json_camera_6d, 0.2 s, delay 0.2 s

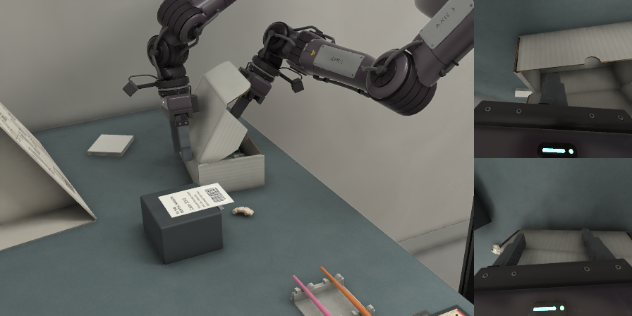R -114 -16 1268, 12 97 23, -26 -20 95, 90. L -14 -83 1348, -54 81 23, 11 34 -93, 0. Base. Camera 614, -3 -89 -45
{"right": {"position": [-0.114, -0.016, 1.268], "rotation": [-0.959, 0.173, -0.226, -0.258, -0.196, 0.946], "gripper": 0.090}, "left": {"position": [-0.014, -0.083, 1.348], "rotation": [0.836, 0.479, 0.268, 0.105, 0.339, -0.935], "gripper": 0.000}, "base": [0.000, 0.000, 0.000]}

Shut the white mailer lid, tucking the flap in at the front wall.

{"right": {"position": [-0.114, -0.016, 1.269], "rotation": [-0.959, 0.172, -0.226, -0.259, -0.197, 0.946], "gripper": 0.090}, "left": {"position": [-0.036, -0.046, 1.360], "rotation": [0.826, 0.419, 0.376, 0.206, 0.396, -0.895], "gripper": 0.000}, "base": [0.000, 0.000, 0.000]}
